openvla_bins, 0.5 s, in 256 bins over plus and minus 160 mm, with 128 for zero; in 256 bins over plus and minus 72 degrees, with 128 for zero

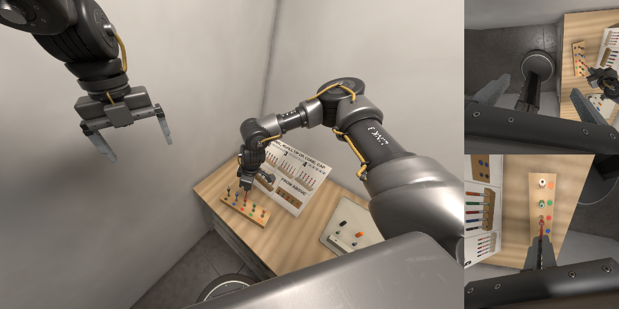R 64 142 669, -1 69 72, -33 68 -66, 4. L -208 -18 356, 4 75 67, 88 -34 33, 110. Base. Camera 787, 0 -69 -72

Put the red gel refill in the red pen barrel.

128 166 167 129 128 128 0 128 128 128 128 128 128 255 128 128 128
